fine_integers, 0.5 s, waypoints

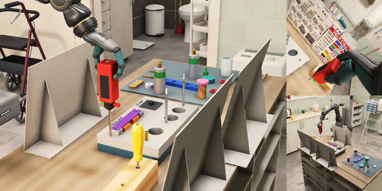R 579 101 307, -2 0 -100, 100 9 -2, 36, tips 14 14 105, 19 63 106, 5 63 105. Base. Camera 1146 -790 689, -43 82 -39, 89 46 -1
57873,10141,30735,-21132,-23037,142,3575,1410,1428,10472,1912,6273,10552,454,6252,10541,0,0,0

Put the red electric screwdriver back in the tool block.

68186,-1716,28342,-22336,-21969,41,1979,1627,4792,9283,1786,4589,10113,436,4649,9943,0,15,-1
